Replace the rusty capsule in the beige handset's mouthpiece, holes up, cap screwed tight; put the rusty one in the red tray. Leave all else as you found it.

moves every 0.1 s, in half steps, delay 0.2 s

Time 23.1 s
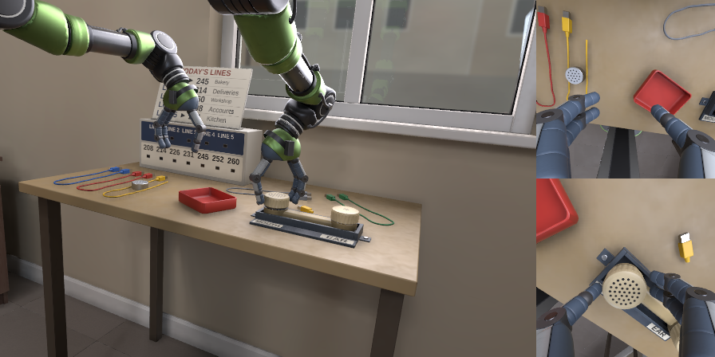C512 R510554444501600500595499532064t500459646i512540646m488540647e490460381 L447533475500600500595500467070t500544645i512457646m488457646e382468409

R496498498501586502500
R499498498500562500500
R499498498500536500500
hold
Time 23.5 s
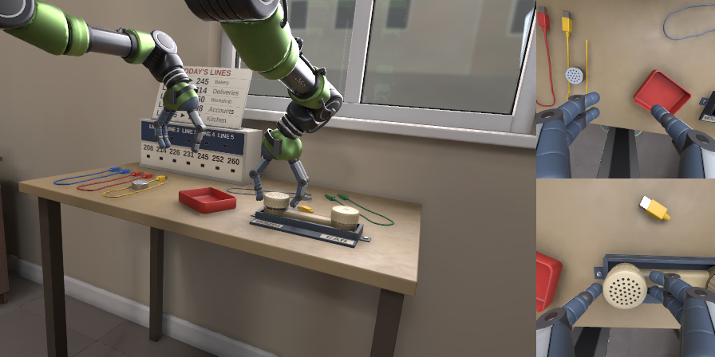C512 R510554444500600500594500466064t500459646i512540646m488540647e486465369 L447533475500600500595500467070t500544645i512457646m488457646e382468409

hold
hold
hold
Rt500505500i500495500m500495500
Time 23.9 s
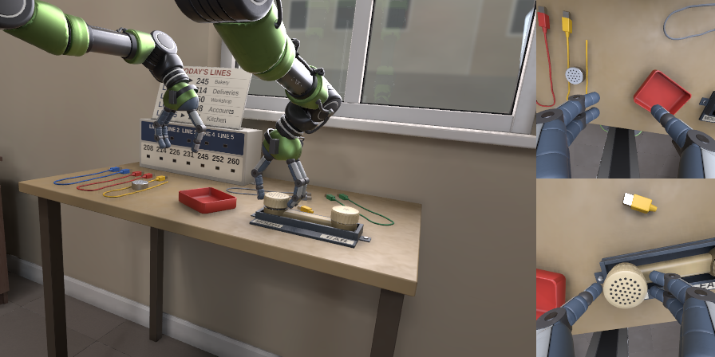C512 R510554444499600499587500451064t500459646i512540646m488540647e484466366 L447533475500600500595500467070t500544645i512457646m488457646e382468409

R497498499500496500500
R497498499500492500500t500505500i500495500m500495500
R499498498500484500500t500505500i500495500m500495500
R499500498500464500500t500502500i500495500m500495500
R499500498500442500500t500500499i500495500m500495500
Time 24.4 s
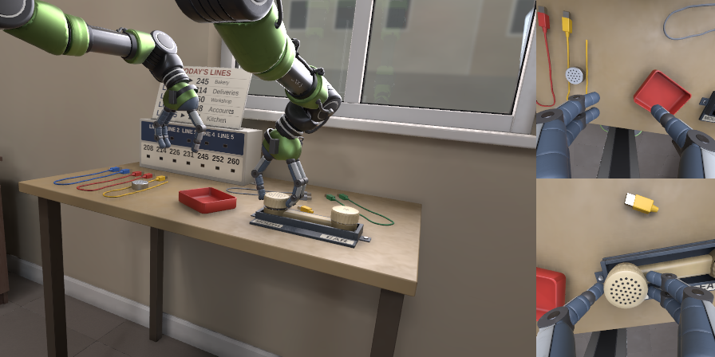C512 R510554444500600500589500455055t500463646i512535646m488535647e485465367 L447533475500600500595500467070t500544645i512457646m488457646e382468409

R498500497500410500500i500495500m500501500
R499498498500386500500t500511498i500494499m500494499
R499498498500370500500t500522495i500488497m500487497
R497496499500364500500t500529492i500481495m500479495
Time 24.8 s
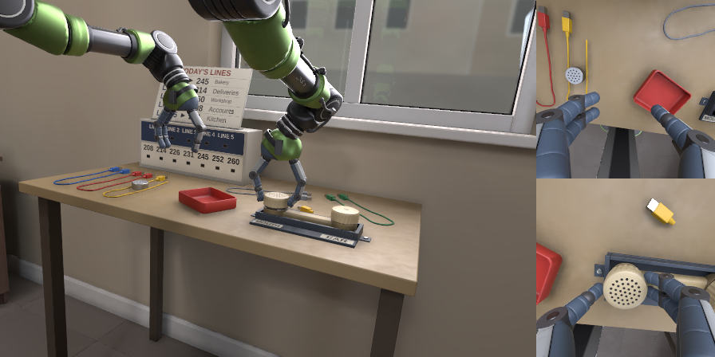C512 R510554443500600500599500489053t500463645i512532647m488534647e487464372 L447533475500600500595500467070t500544645i512457646m488457646e382468409

R497496499498362501500
R497496499498362501500i500479495m500478495
R497496499498362501500
R496496498500362500500
